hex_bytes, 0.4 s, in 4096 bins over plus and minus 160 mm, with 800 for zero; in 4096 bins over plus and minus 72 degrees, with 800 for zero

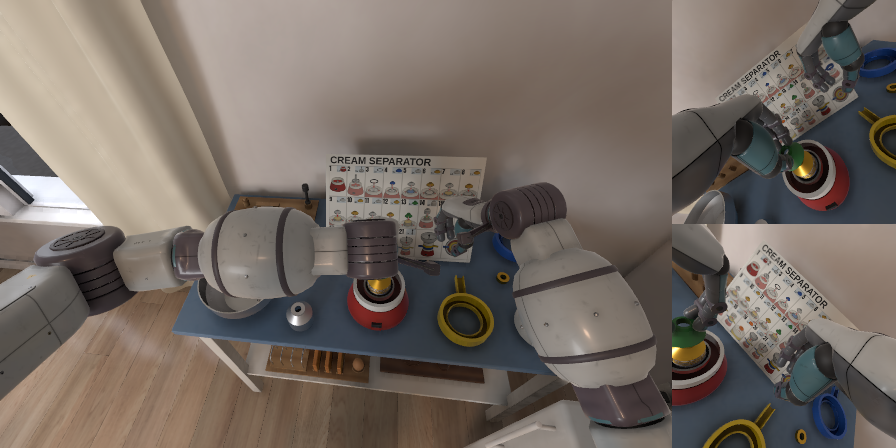R 236 624 461, 0 100 -1, -24 1 97, 26, tips 21 35 153, 34 82 154, 9 81 154. L 66 613 405, -1 100 4, -17 4 -98, 15, tips 21 -40 153, 34 -76 155, 9 -76 154. Base. Camera 810, -4 76 65, 100 6 0

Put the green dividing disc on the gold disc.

800800800800800800C6D8008008008008008008008008008058098838467B2801FE4800800800800800800800800800800800800
